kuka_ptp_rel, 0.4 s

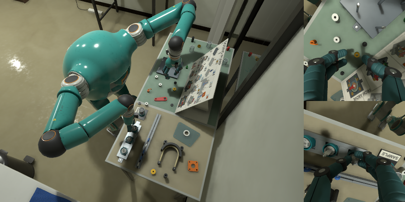R joints 136 81 -92 137 105 -79 -44, 371 -176 66, 0 -1 -100, -60 80 -1, 7, tips 0 -14 146, 12 7 146, -12 14 147. L joints 132 88 -80 135 -68 88 132, 375 204 112, 0 0 -100, 55 84 0, 30, tips 0 24 145, 12 -23 147, -12 -23 147. Torso joints 319. Base. Camera 690 -416 965, -30 41 -86, 81 59 0

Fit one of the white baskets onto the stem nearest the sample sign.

R: PTP_REL {A1 -0.21, A2 -0.82, A3 -0.12, A4 0.42, A5 -1.74, A6 -0.43, A7 -1.06}
R: GRIP(0.0)
L: GRIP(29.9)
